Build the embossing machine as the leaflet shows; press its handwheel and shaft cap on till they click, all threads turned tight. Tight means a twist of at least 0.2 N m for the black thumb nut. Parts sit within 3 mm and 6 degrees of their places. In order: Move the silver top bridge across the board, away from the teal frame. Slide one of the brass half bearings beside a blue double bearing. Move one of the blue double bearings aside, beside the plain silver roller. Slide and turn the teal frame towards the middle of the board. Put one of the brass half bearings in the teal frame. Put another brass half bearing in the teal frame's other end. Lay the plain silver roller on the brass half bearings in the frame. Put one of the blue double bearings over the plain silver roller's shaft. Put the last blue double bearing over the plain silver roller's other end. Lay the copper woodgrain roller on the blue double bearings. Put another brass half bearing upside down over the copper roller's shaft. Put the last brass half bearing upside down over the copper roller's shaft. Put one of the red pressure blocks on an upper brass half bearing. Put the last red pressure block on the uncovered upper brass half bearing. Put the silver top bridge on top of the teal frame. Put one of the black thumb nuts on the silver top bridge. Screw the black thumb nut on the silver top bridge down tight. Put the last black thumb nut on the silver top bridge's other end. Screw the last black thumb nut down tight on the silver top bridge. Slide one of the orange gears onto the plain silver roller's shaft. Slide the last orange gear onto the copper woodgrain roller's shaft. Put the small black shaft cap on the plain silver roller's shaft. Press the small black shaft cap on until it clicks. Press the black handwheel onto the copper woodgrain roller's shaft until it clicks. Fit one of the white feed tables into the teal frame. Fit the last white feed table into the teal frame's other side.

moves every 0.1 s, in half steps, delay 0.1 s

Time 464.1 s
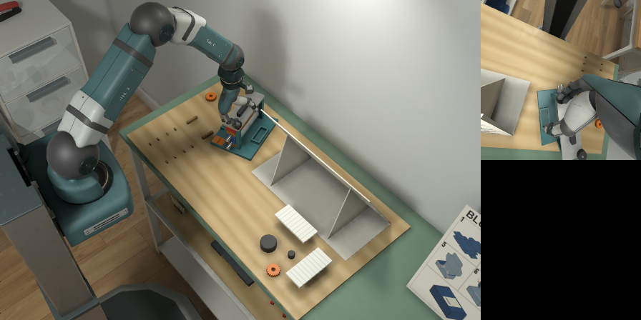C552 R500825547559580507421560490058t516509624i521581625m504583625e451702504

R496512487502620498500i500510500
R492512489502622498500m499507502
R490512489500622500500i500511500
R489512494500622500500
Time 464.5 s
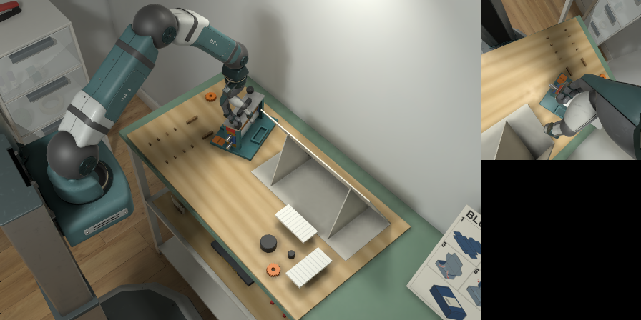C552 R498825542545580460440560553058t516509624i521582625m504583625e452704504

R487512496500622500500i501512500m500508501
R488512498500622500500
R486512502500622500500i501513500m499508501
R487512506500622500500i500513500
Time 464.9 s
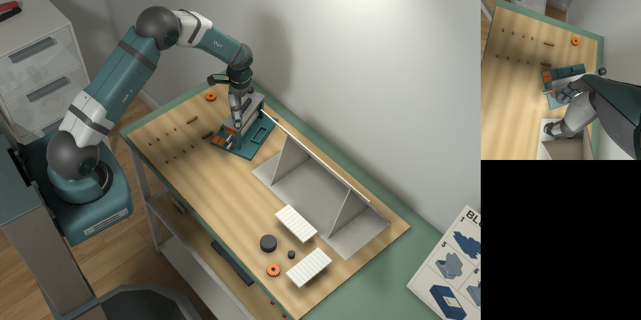C552 R494825541499580440502560580058t516509624i521582625m504583625e454705503

R487512508500622500500i500514500m499508502
R492512512498620502500
R494514513498620502500i501515499m499509501
R496514515498620502500
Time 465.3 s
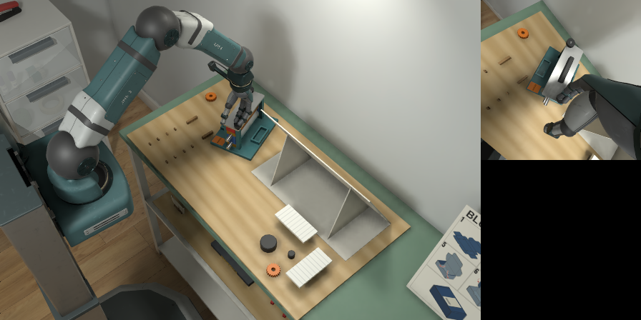C552 R489825544454581463562559551058t516509624i521582626m504584626e454703502

R498514514498618502500i501516499m500509501
R502514514498618502500
R504514513498616502500
R508514513498616502500i502516498m500509500
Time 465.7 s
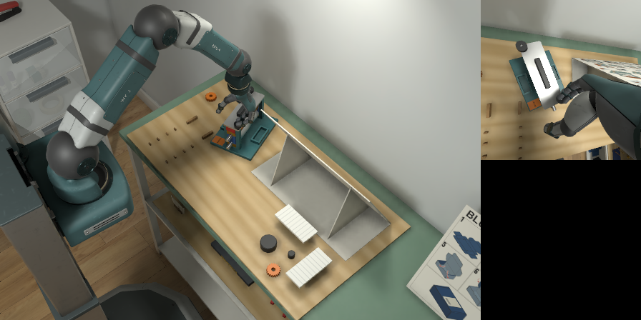C552 R489825548441580510579560488059t516509624i521582626m504584626e453701501

R510514512498616502500i502516498
R512514510498616502500i502517498
R513514506498616502500
R516516501500616502500
